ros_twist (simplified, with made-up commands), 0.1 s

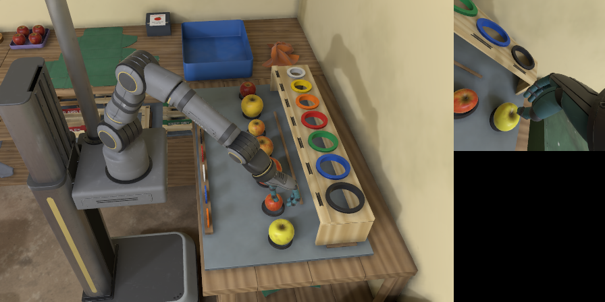R 501 -252 163, 2 -2 -100, 95 -30 3, 22, tips 13 22 105, 18 56 105, 3 57 106. Base. Camera 279 -925 1028, 7 71 -70, 99 -10 0

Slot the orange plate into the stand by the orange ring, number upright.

twist: {linear: {x: -0.141, y: 0.028, z: -0.046}, angular: {x: 0.01, y: -0.03, z: 0.19}}
gripper: {position: 0.022}
thumb: {thumb_x: 0.000, thumb_y: 0.000, thumb_z: 0.000}
index: {index_x: 0.000, index_y: 0.000, index_z: 0.000}
middle: {middle_x: 0.000, middle_y: 0.000, middle_z: 0.000}
cmd_vel: {linear: {x: 0.000, y: 0.000}, angular: {z: 0.00}}
